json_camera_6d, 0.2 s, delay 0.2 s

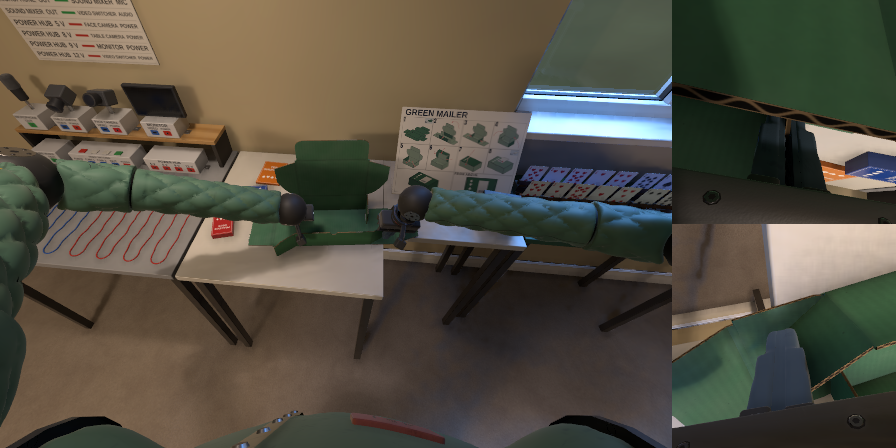R 158 33 893, -19 41 89, -98 -7 -18, 0. L -126 -26 956, -3 5 100, -100 4 -3, 2. Base. Head 0 50. Camera 753, 0 -64 -77
{"right": {"position": [0.158, 0.033, 0.893], "rotation": [0.011, 0.911, -0.412, -0.981, -0.069, -0.181], "gripper": 0.000}, "left": {"position": [-0.126, -0.026, 0.956], "rotation": [0.040, 0.998, -0.052, -0.999, 0.039, -0.029], "gripper": 0.002}, "base": [0.000, 0.000, 0.000], "head": [-0.002, 0.872]}

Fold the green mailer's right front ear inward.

{"right": {"position": [0.122, 0.006, 0.917], "rotation": [0.029, 0.813, -0.581, -0.971, -0.114, -0.209], "gripper": 0.000}, "left": {"position": [-0.125, -0.022, 0.961], "rotation": [0.039, 0.998, -0.057, -0.999, 0.037, -0.026], "gripper": 0.000}, "base": [0.000, 0.000, 0.000], "head": [-0.003, 0.871]}
